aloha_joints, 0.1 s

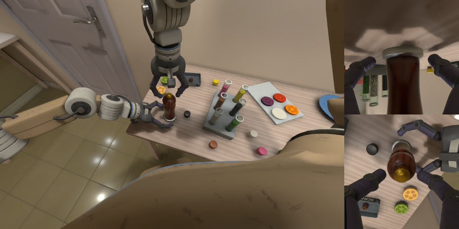R joints 130 6 -110 104 -66 34 111, 348 -92 158, 0 0 -100, 23 97 0, 45, tips 0 -31 146, 0 31 147. L joints 68 19 -86 99 -39 -6 -26, 346 -80 18, -1 -79 -62, 100 -2 1, 77, tips 0 47 146, 0 -46 146. Torso joints 468. Base. Head -18 59. Camera 89 -20 471, 49 -16 -86, -30 -95 0
[1.184, 0.340, -1.492, 1.735, -0.686, -0.097, -0.446, 0.61, 0.000, 0.047, 0.146, 0.000, -0.046, 0.146, 2.272, 0.112, -1.917, 1.807, -1.148, 0.587, 1.940, 0.36, 0.000, -0.031, 0.146, 0.000, 0.031, 0.147, 0.468, 0.000, 0.000, 0.000, -0.308, 1.031]

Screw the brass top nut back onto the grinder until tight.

[1.204, 0.391, -1.474, 1.790, -0.708, -0.084, -0.422, 0.62, 0.000, 0.047, 0.146, 0.000, -0.047, 0.146, 2.325, 0.139, -1.883, 1.825, -1.178, 0.640, 1.939, 0.36, 0.000, -0.031, 0.146, 0.000, 0.031, 0.147, 0.468, 0.000, 0.000, 0.000, -0.308, 1.029]
